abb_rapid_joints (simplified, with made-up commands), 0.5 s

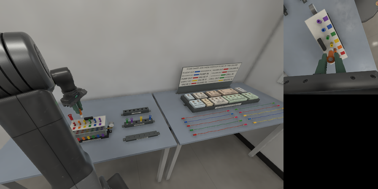R joints 4 22 85 -1 72 -41, 504 -101 253, 1 -2 -100, -61 79 -2, 18. Torso joints 431. Base. Camera -103 -59 691, 62 -55 -56, -67 -74 0
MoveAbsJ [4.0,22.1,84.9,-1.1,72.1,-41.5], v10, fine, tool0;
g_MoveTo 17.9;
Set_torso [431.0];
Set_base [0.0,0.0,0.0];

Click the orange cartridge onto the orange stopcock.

MoveAbsJ [0.8,23.7,85.3,-1.0,69.7,-38.2], v80, fine, tool0;
g_MoveTo 0.0;
